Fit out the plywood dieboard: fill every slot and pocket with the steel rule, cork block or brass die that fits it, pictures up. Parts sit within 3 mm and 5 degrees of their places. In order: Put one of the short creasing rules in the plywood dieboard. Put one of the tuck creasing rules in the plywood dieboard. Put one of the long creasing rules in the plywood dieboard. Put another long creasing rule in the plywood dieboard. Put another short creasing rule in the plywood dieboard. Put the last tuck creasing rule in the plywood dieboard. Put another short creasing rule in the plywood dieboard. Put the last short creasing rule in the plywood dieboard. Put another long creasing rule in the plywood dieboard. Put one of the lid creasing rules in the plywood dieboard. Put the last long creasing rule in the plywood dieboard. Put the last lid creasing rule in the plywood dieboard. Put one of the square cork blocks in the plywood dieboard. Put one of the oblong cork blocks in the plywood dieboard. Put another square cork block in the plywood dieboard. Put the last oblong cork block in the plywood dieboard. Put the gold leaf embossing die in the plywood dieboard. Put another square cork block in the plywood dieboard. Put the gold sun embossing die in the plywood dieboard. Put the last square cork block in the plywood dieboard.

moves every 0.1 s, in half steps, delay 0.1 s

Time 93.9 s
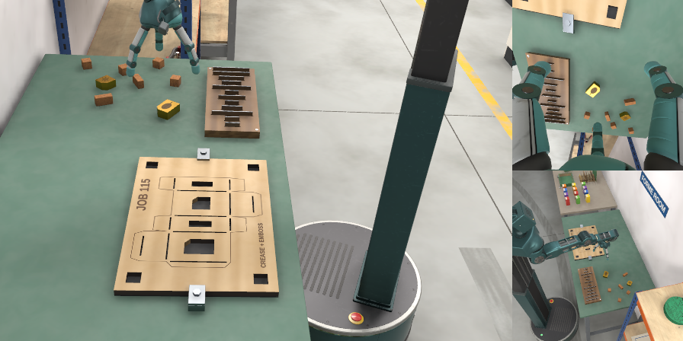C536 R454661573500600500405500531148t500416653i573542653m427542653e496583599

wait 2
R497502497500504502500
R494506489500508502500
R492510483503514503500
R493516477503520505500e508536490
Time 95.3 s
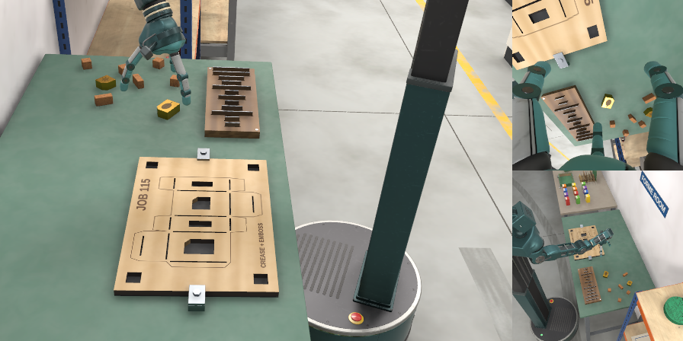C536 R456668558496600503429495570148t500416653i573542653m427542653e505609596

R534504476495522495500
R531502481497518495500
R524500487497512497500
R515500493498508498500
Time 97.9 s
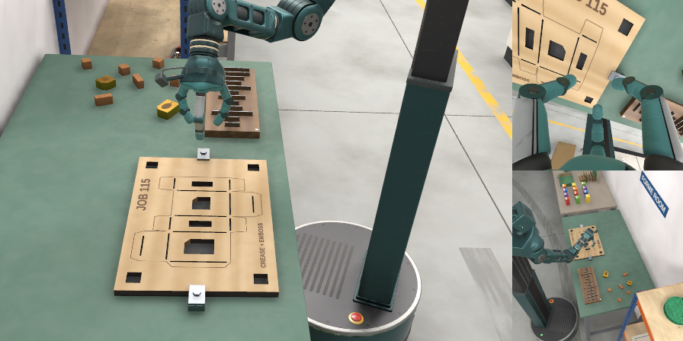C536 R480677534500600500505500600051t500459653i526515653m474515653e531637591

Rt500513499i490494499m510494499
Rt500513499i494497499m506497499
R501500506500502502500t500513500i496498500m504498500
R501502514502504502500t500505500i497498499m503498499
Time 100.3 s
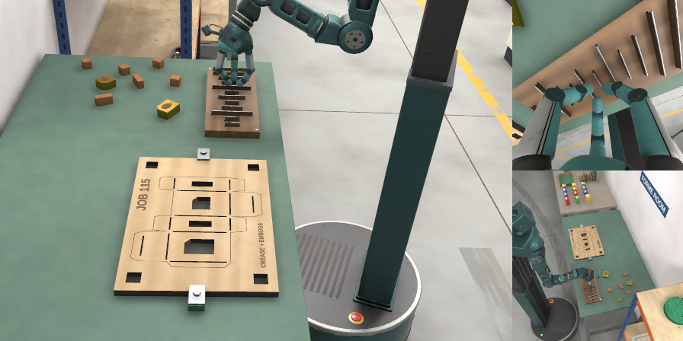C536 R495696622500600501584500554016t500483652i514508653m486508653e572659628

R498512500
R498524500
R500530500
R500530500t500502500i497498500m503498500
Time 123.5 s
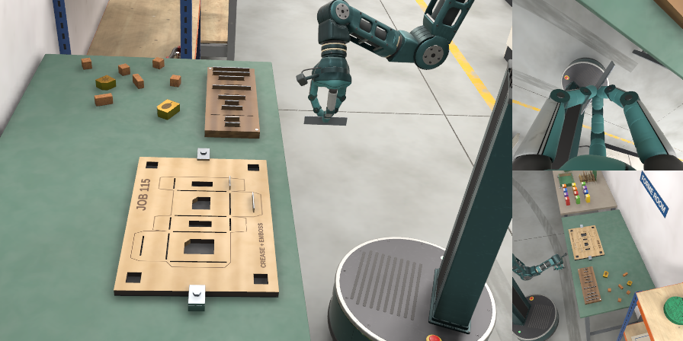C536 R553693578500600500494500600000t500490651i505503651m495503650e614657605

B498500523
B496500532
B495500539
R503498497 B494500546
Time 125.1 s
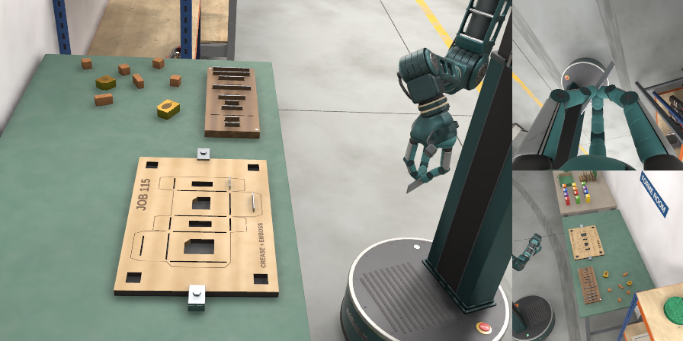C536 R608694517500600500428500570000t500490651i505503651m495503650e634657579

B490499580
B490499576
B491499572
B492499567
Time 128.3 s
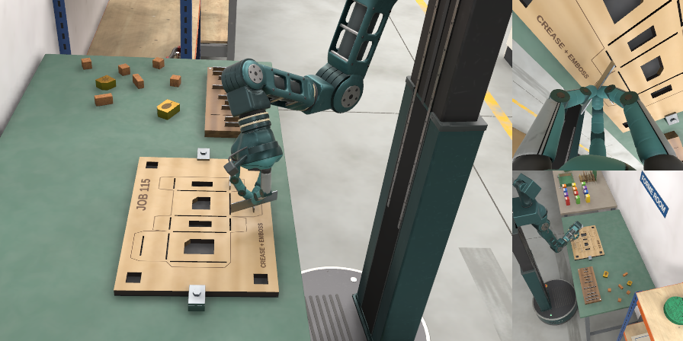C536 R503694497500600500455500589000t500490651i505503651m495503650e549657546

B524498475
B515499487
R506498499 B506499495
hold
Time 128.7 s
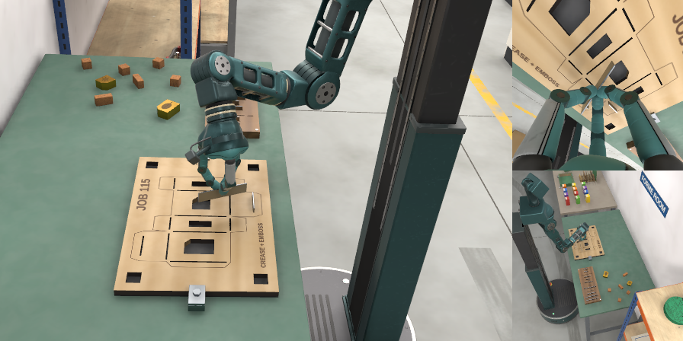C536 R493694500500600500460500591000t500490651i505503651m495503650e541657548

hold
hold
hold
hold
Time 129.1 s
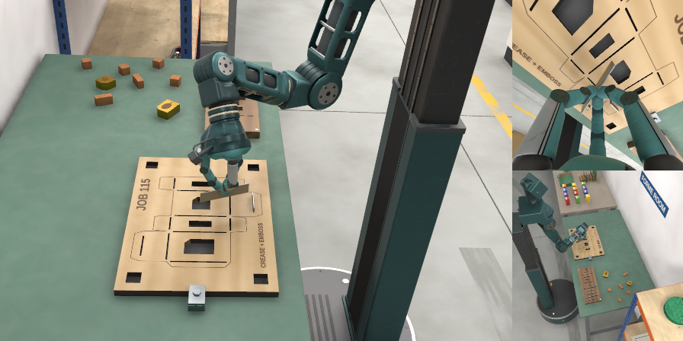C536 R494693500500600500460500591000t500490651i505503651m495503650e541657548

hold
hold
hold
R494502493500510500500 B500500500
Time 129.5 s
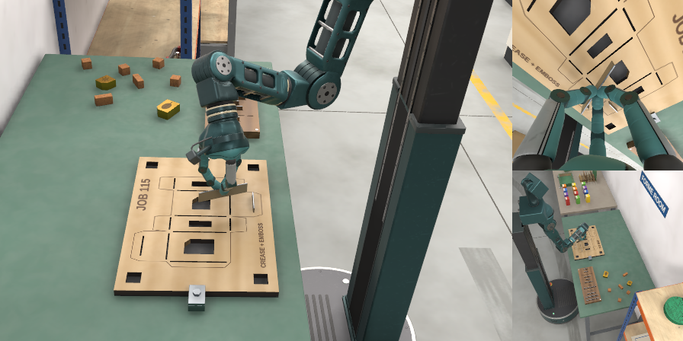C536 R494694500500600500460500592000t500490651i505503651m495503650e541657548

R482506483500520500500
R466510468500536500500
R456512458500548500500
R464510465500542500500
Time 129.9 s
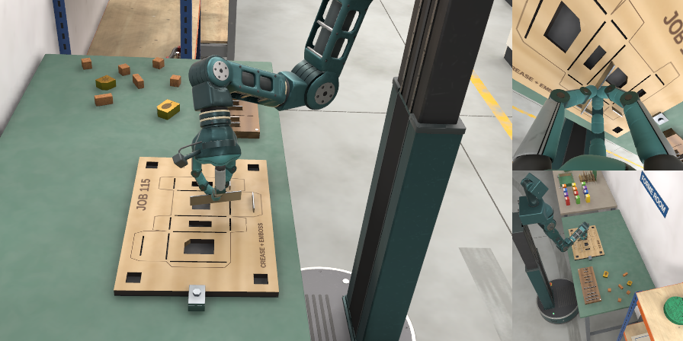C536 R487696494500600501483500599000t500490651i505503651m495503650e538656545

R479506478498526502500
R492502492498512502500
hold
hold
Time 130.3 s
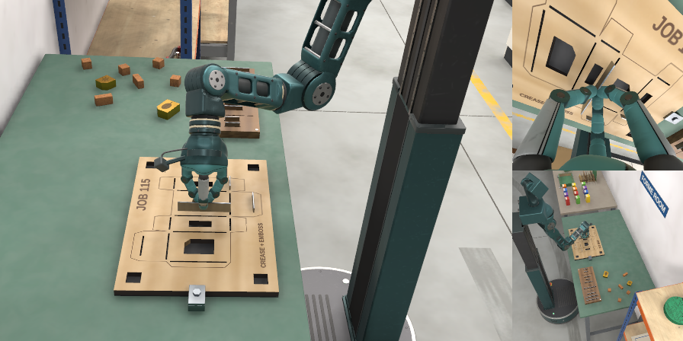C536 R485696491500600500495500600000t500490651i505503651m495503650e537655544

hold
R495504507500500502500
R491508514503500503500
R491510516503500505500
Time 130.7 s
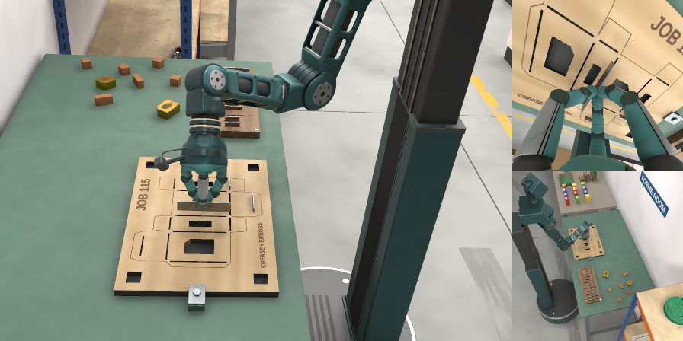C536 R484697493498600501495499600000t500490651i505503651m495503650e538655545

R493510514
R496508509500500502500
R497510505500500502500
R498516502
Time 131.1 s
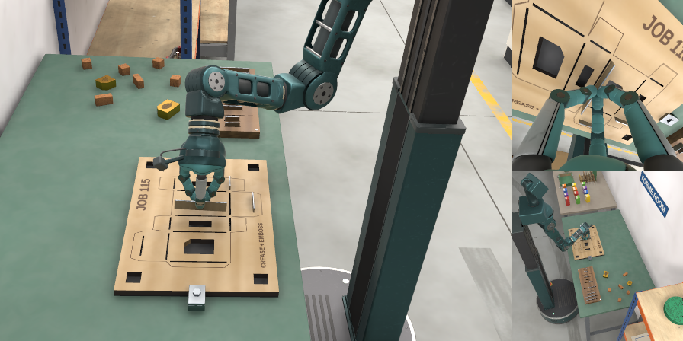C536 R483699495496600502495498600000t500490651i505503651m495503650e538656545

R500520502
R502518502
R504516499
R504516499501500496500
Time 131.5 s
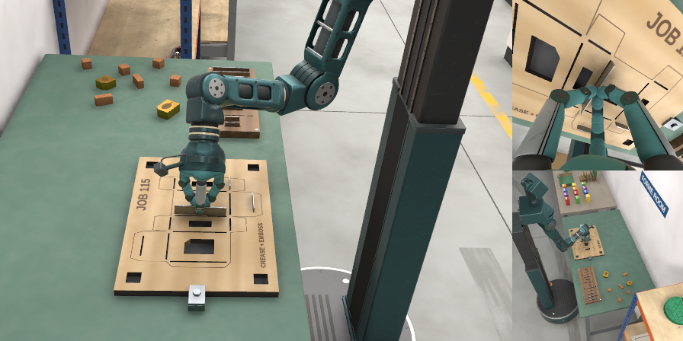C536 R483703495496600502495498600000t500490651i505503651m495503650e539656546

R498516500500500492500
R498510500
R500504500
hold
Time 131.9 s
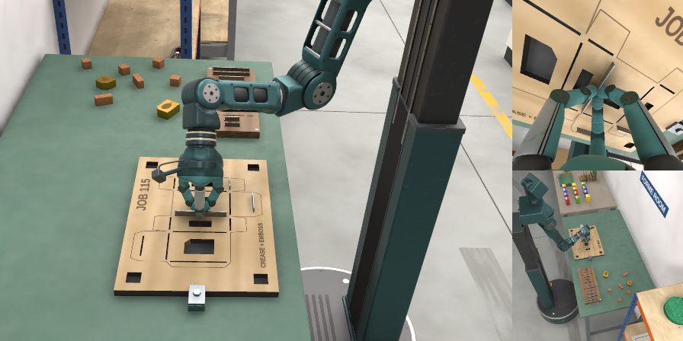C536 R483706495500600502495498600000t500490651i505503651m495503650e538656546

hold
Rt500524485i472484475m527484477
Rt500509496i489494493m510494494
Rt500499500i501500500m499500500
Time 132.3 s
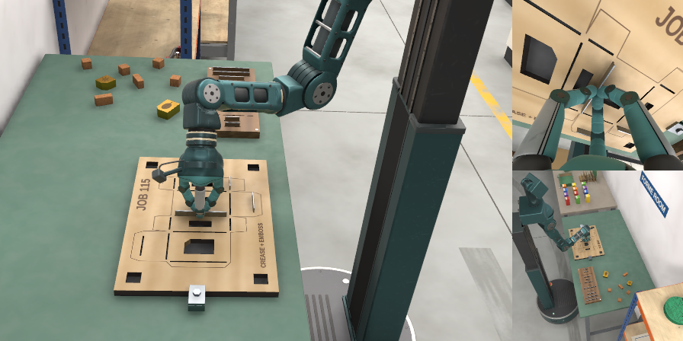C536 R483706495500600502495498600000t500490651i505503652m495503650e538656546

Rt500499500
Rt500499499i501501499m499501499
Rt500499499i501501499m499501499
Rt500498499m498501500
Ri501501500
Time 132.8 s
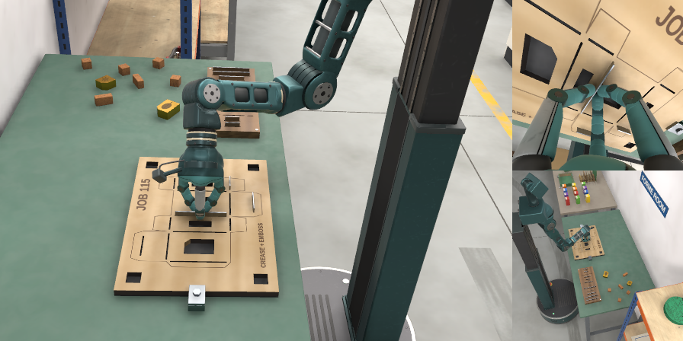C536 R483706495500600502495498600004t500486652i508504652m492504650e538656546

hold
R498498500t500501500
R498496500t500502500
R500488500i501501500
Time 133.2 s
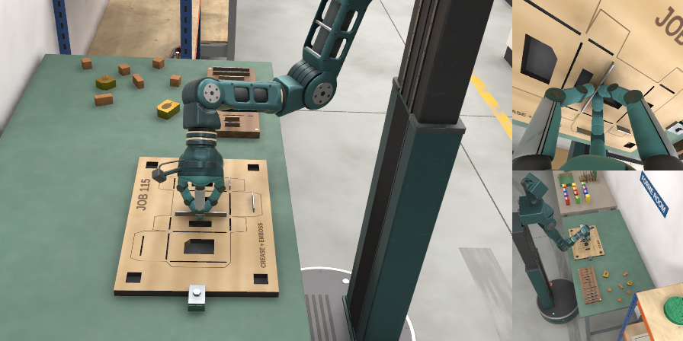C536 R483705495500600502495498600006t500486651i509505652m491505651e538656546

R500478500t500500501i504502501m498501501
R500466500498500500500t500499501m497502502
R500456502t500497501i505503501m495503502
R497462507498498502500i503502500m496502501
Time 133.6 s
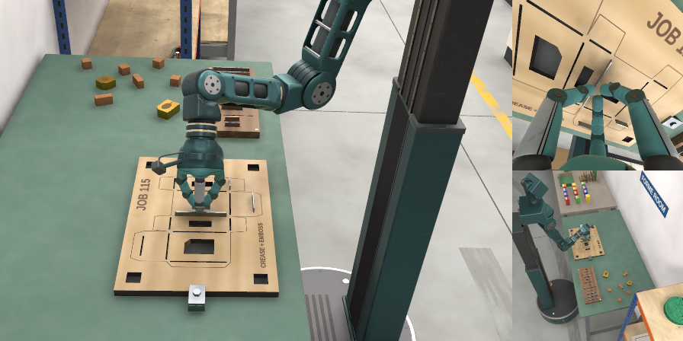C536 R483698495499600501495499600011t500485652i512507653m488507652e537655545

R491474514501494506500
R478484538508488517500t500499500
R464490561516480527500
R454496588522472536500
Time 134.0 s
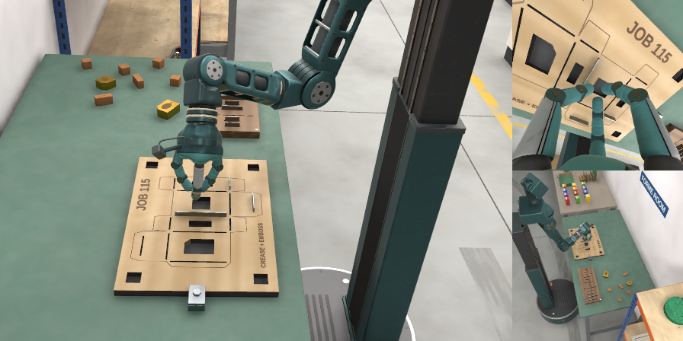C536 R478694503487599506487493599016t500483653i514508652m486508652e538656547

R448498608527468541500
R449498620533466540500
R451496623539464537500
R456494626542464532500
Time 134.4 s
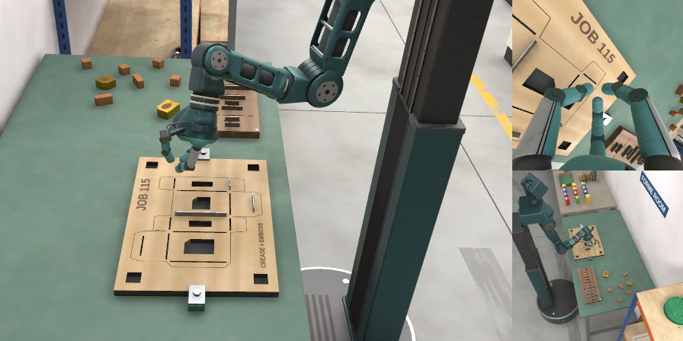C536 R467694524460590518471469591016t500483653i514508652m486508652e543657552

R461494629543464527500
R470494632546464521500
R476492634548464514500
R483494637548462504500
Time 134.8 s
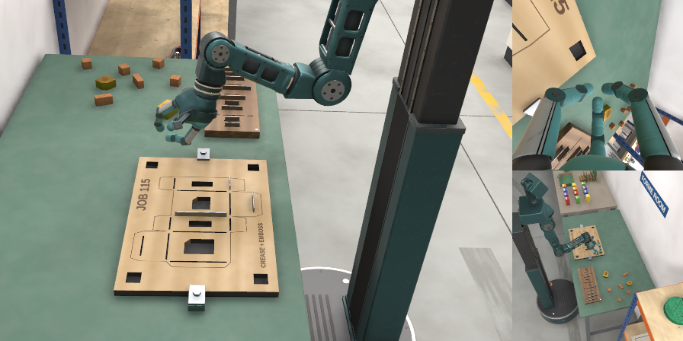C536 R459692552439573529458438566016t500483653i514508652m486508652e548658556

R489496636546462496500
R497498636544462488500
R505500636543462482500
R514502636537462473500
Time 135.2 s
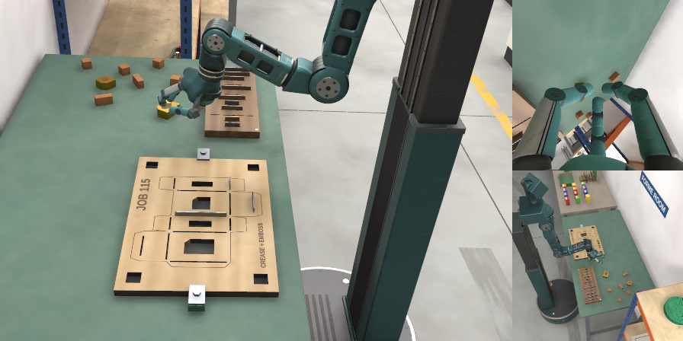C536 R457691581432566533441425529016t500483653i514508652m486508653e549659559

R521504633534462468500
R531506630528462461500
R539508629521462456500
R546506625514462452500
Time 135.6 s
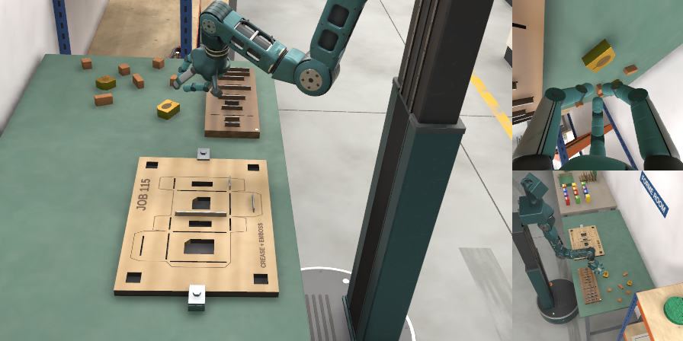C536 R463692608440574529421439493016t500483653i514508652m486508653e543657564

R553506621509462447500
R561506618500462445500
R565506611494464446500
R569506601488466447500
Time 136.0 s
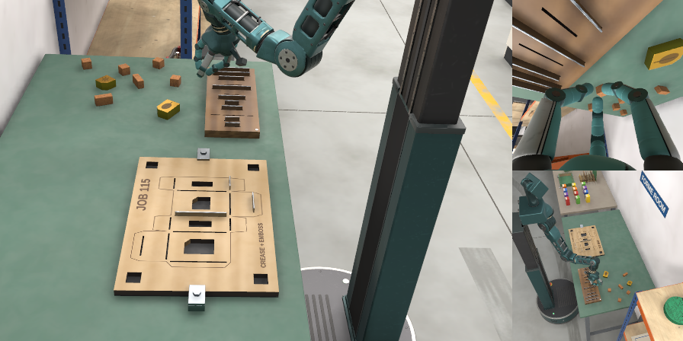C536 R477694636468594516410475464016t500483653i514508652m486508653e530651581

R569506589485468450500
R556504570487474460500
R542502550489480470500
R524502527492488481500
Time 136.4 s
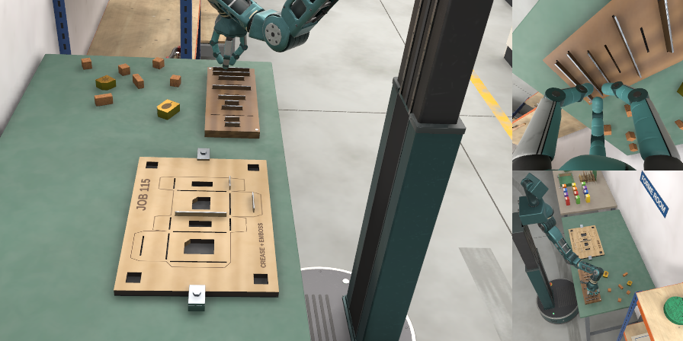C536 R489696650493600503414496449016t500483653i514508652m486508653e525645591

R511500514496494491500
R505500503
hold
hold
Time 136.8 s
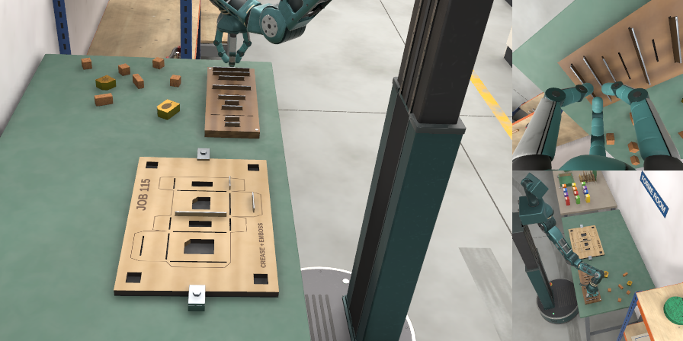C536 R492696652500600499416500445016t500483653i514508652m486508653e523642596

hold
R500514500
R500526502
R502532502
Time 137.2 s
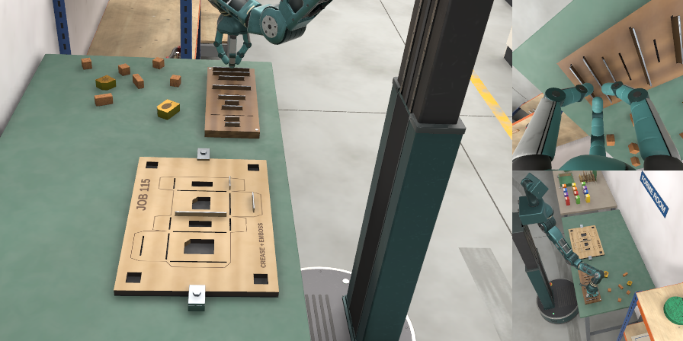C536 R492698653500600500416500446016t500483653i514508652m486508653e523642595

R500528500t500503500i498499500m502499500
R500524500t500505500i496497500m504497500
R500516500t500505500
R500508500t500505500i495497500m505497500
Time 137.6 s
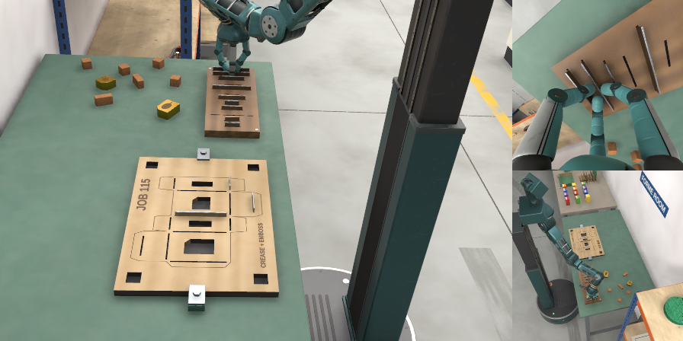C536 R492703653500600500416500446010t500487653i512507653m488507653e523642596

R500504500t500505500i495497500m505497500
Rt500505500i500500499m505497500
R500500500t500506500i500500499m501500500
Rt500512493i483490489m515491489
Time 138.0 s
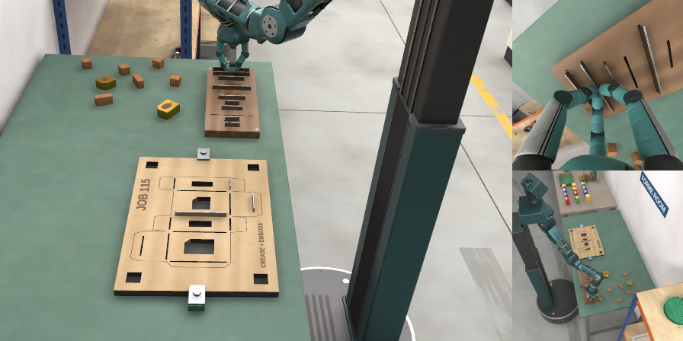C536 R492704653500600500416500446003t500491653i511506653m492505653e523642596

Rt500522485i469482477m528484477
Rt500521484i469482476m528484476
hold
R500498500
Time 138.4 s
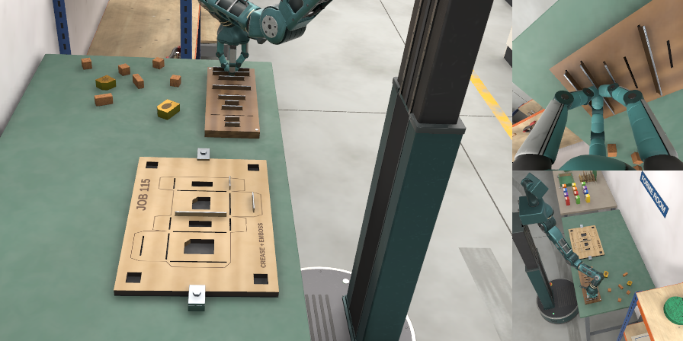C536 R492704653500600500416500446000t500494652i509505652m494503651e523642595

R500490500m526485478
R500478500
R500464500
R500456500
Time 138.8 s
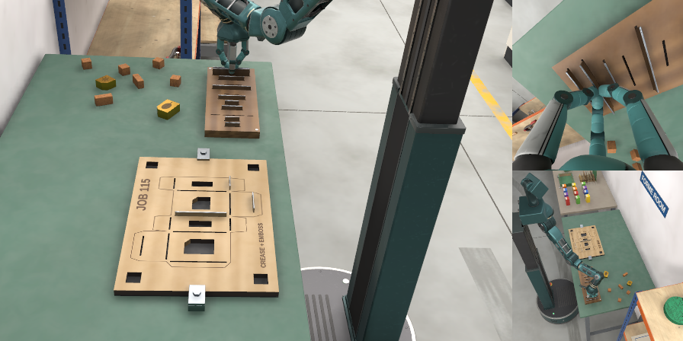C536 R492701653500600500416500446000t500494651i509505652m494503651e523642595

R499464494500498500500
R497478484500494500500t500522485i469482475m528484476
R491488461500484500500t500525482i466480470m531482471
R485492434500474500500t500527479i463479466m533481467
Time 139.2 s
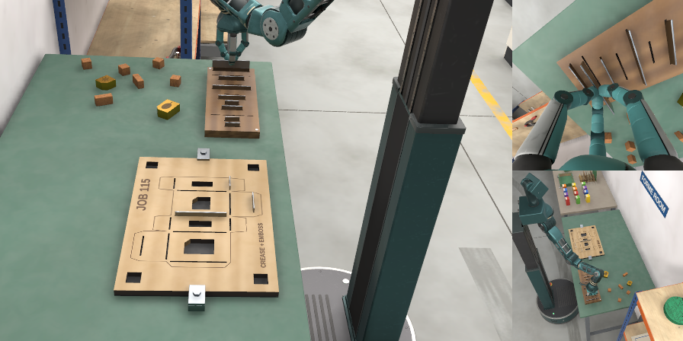C536 R491694649500600500419500441000t500494651i509505652m495503651e524644592

R479496406500462500500t500528478i462478464m535480465
R475498385500452498500
R474498375500446498500
R476500372500444500500
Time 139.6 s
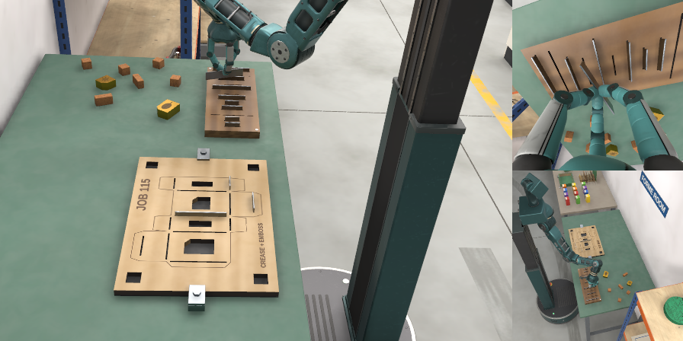C536 R486693626500600500443501418000t500494651i509505652m495503651e530652577

R478502374498440500500
R480500373498438500500
R482500373498438500500
R482500373498438500500
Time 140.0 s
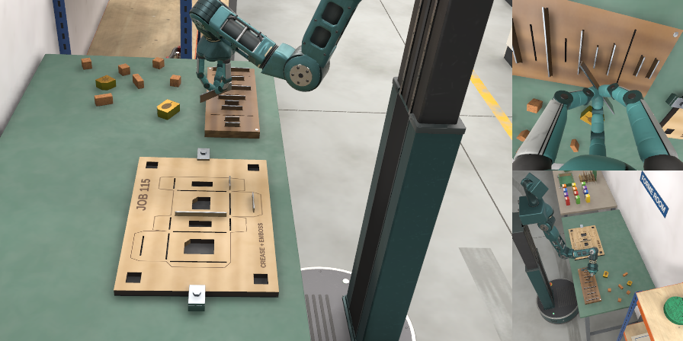C536 R483693602500600501478501402000t500494651i509505652m495503651e537656566

R485500374498436500500
R485500374498434500500
R487502376498434500500
R489502375498434500500
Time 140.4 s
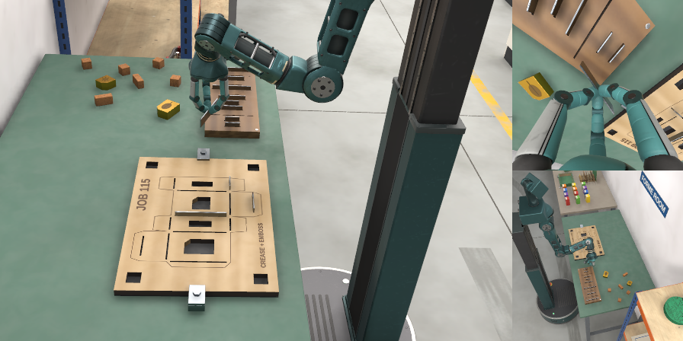C536 R480693572500600501531501405000t500494651i509505652m495503651e547658558

R491500375498432500500
R493500375498432500500
R493500375496434501500
R494502372496434499500
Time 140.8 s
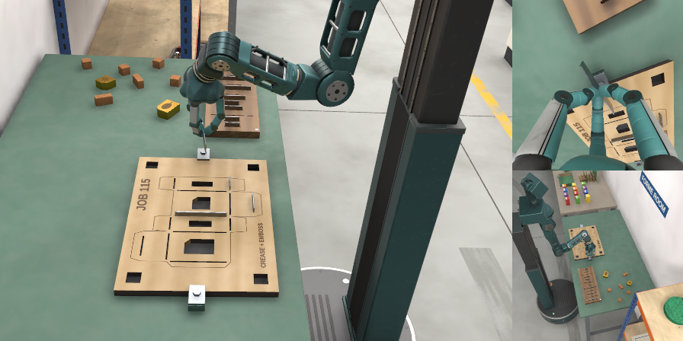C536 R479693546500600501573501431000t500494651i509505652m495503651e550659555

R496500372498434498500
R498500371498436500500
R502500369498438500500
R503500366498438498500
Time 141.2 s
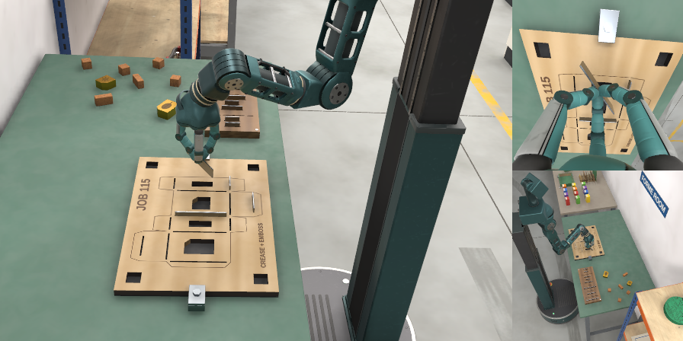C536 R479693519500600501596500472000t500494651i509505652m495503651e547658549

R503500366498440498500
R505500366498442500500
R509502365498442500500
R511504364496444499500
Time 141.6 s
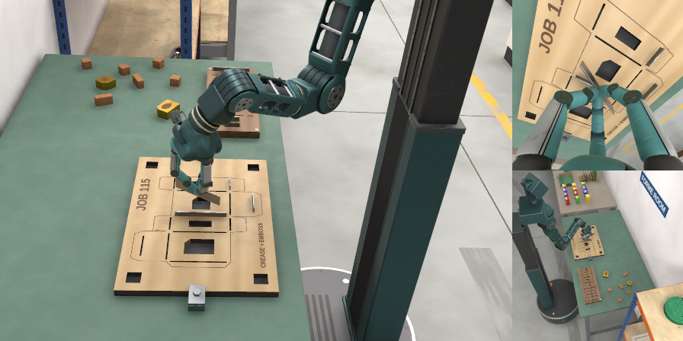C536 R481694494500600502599500510000t500494651i509505652m495503651e543656542

R512506368496450499500
R512508379498454498500
R511508399498462500500
R508508425498472500500
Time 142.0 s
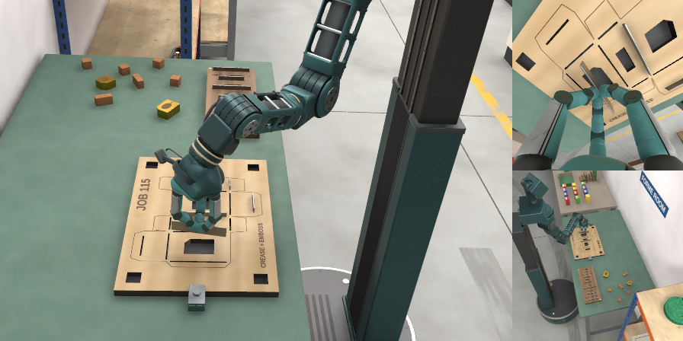C536 R484695468500600501589499545000t500494651i509505652m495503651e538651530

R504506454498484498500
R500504480498492498500
R498502492t500526480i464479467m533481468
Rt500521486i470483476m527484477
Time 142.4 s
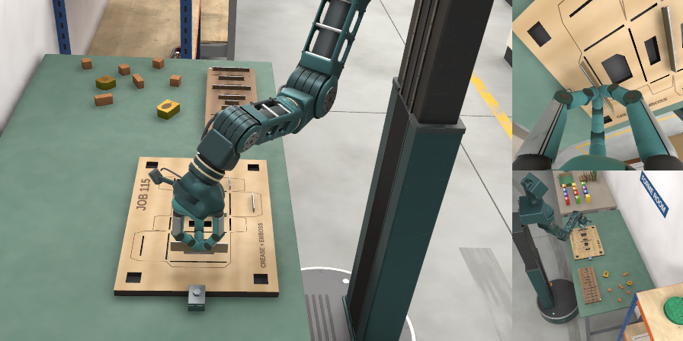C536 R485697459500600500584500555000t500494651i509505652m495503651e536648523

Rt500520486i471483477m526485478
hold
R500502502
R498512502502500502500
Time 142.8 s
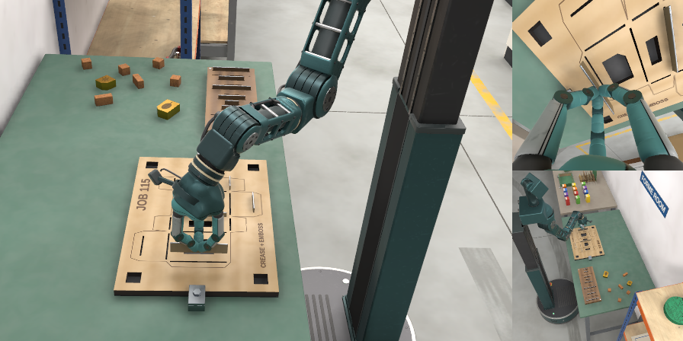C536 R485697459500600500584500555000t500494651i509505652m494503651e536648523

R496522501505500503500
R498524498503500503500
R500524500
R504520501
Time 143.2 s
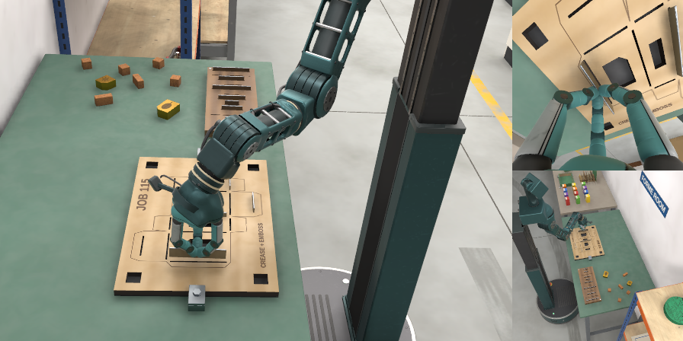C536 R484701459498600502584500554000t500494651i509505652m494503651e536648523

R506516501
R502514500499500496500
R496514501500500492500
R498510500t500522485i469482475m528484476
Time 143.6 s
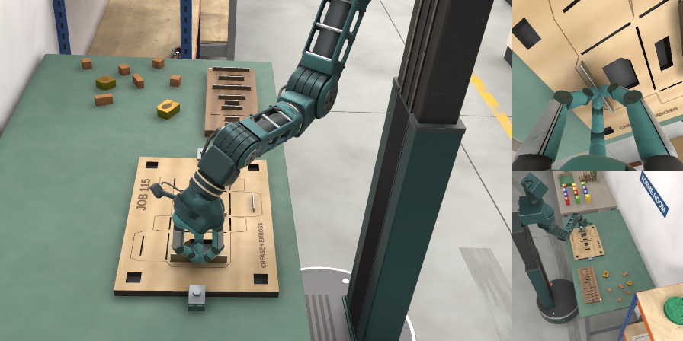C536 R485705460501600502584498555000t500494651i509505652m494503651e535648523

Rt500520486i471483477m526485478
hold
hold
Rt500511494i484491490m514492490
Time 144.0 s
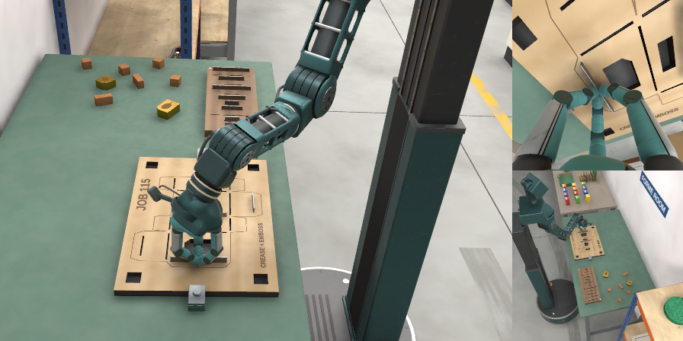C536 R485706460502600502584497555000t500494651i509505652m495503651e535648523

Rt500500501i499500500m501500500
R498498500t500499500i501500500m499500500
Rt500499500i501500500m499501500
Rt500498499i501500499m499501499
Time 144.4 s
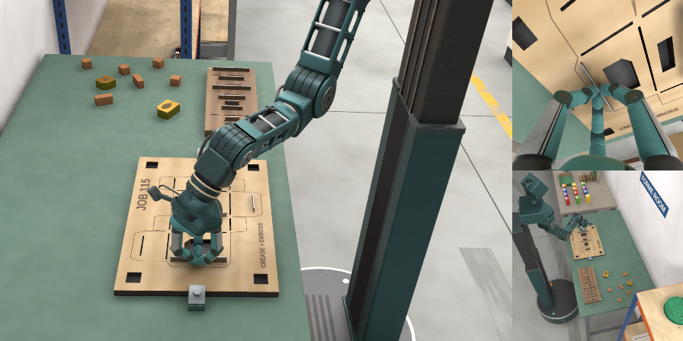C536 R484705460502600502584497555003t500492652i511506653m493504652e535648523

Rt500498499i501501499m498501499
Rt500495500i503502499m496503500
Rt500494501m495503501
Ri501501500
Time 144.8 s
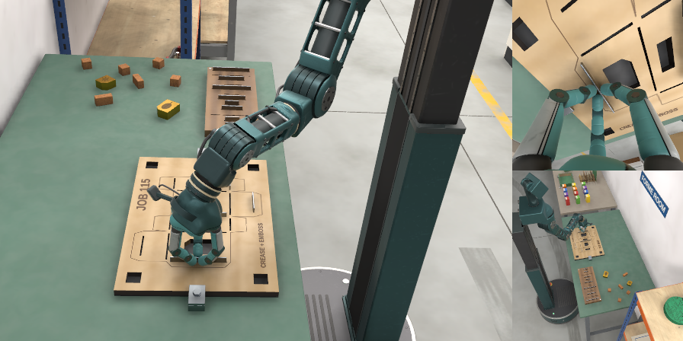C536 R484705460502600502584497555009t500488652i513508652m490506651e535648523

hold
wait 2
R500494500
R502484500
R502470500
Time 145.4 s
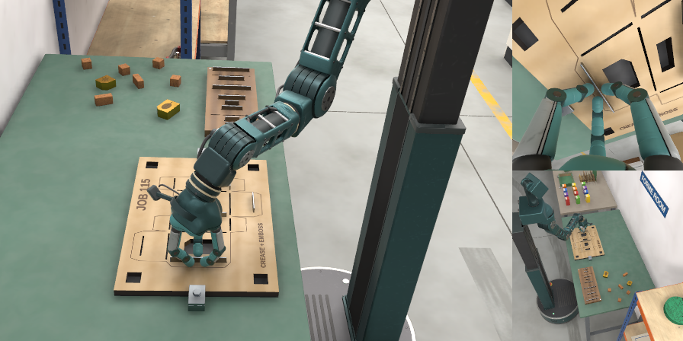C536 R484704460502600502584497555014t500484653i514508652m487508652e535648523

R500458502497500503500
R499458504t500499500i501501500m498501500
R499468513498502502500
R497478531500508500500t500499500
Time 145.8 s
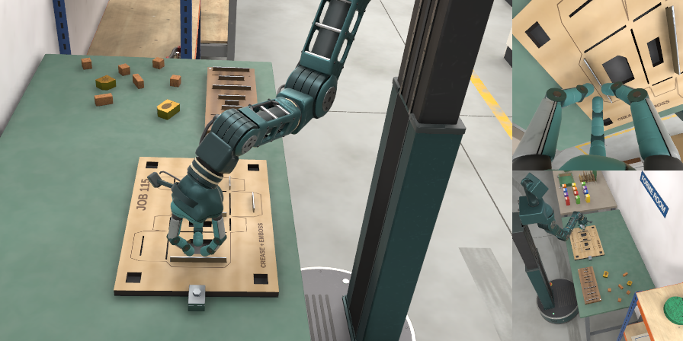C536 R484696460500600500584500554015t500484652i514508652m486508652e536649524

R493486561500516500500
R492492592500526500500
R492496621500534500500
R491498635500540500500
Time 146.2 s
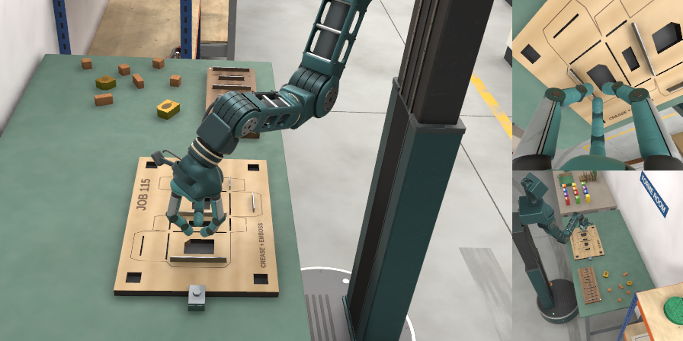C536 R483694475500600500591500542017t500483652i515509652m485509652e539654535

R492500641502544500500
R496500642502546500500
R498500640502548500500
R500502639502552500500
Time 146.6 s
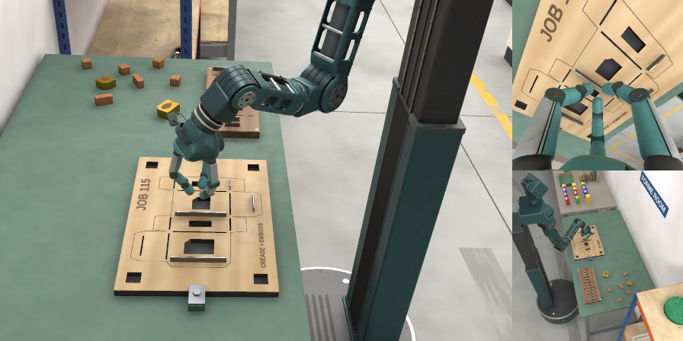C536 R482693505500600499599500511017t500483652i515509652m485509652e547658549

R504502640502554500500
R506500640502556500500
R508500640502560500500
R510502637502562500500
